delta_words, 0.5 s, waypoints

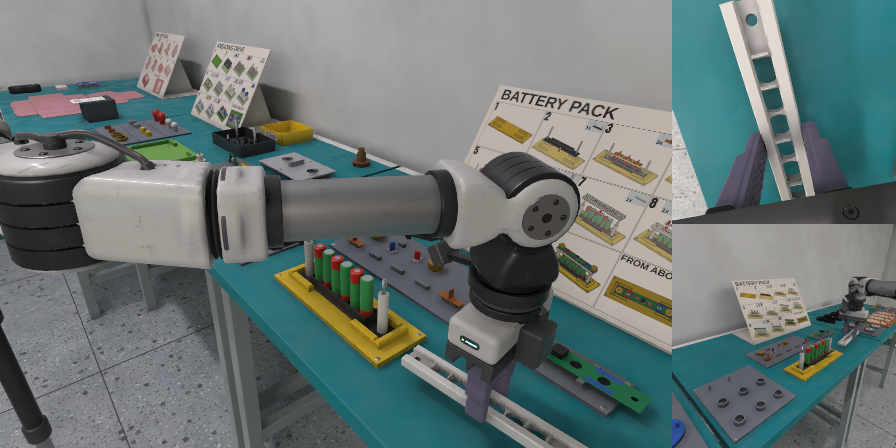R 153 373 341, 1 100 0, 73 -1 69, 32. Base. Camera 409, -1 45 89, 100 1 0

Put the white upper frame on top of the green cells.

R left 44 up 76 away 62 cw 1 close 8
